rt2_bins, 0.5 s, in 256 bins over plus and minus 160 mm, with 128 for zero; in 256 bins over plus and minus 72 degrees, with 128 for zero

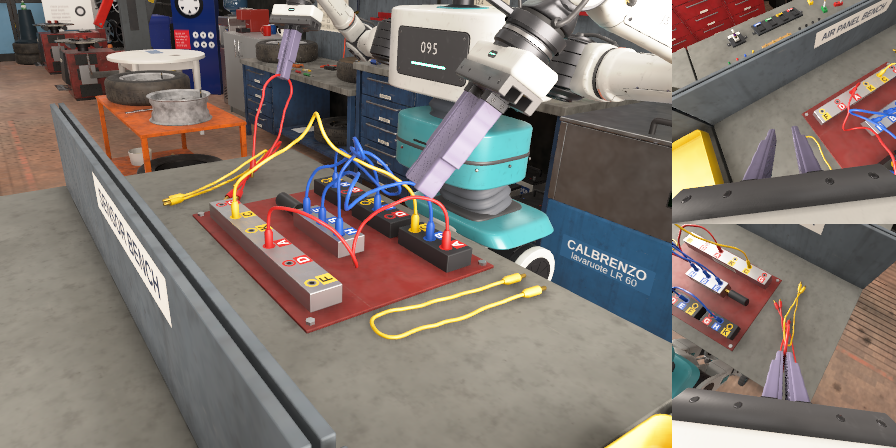R 255 -415 1131, 38 16 -91, 38 -92 -1, 5. L 482 384 1134, 52 -23 -83, -41 -91 0, 30. Base. Camera 890 836 1342, -49 -77 -41, -85 53 1

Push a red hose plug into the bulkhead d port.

0 158 151 223 137 108 170 255 128 128 128 128 128 128 196 128 128 128
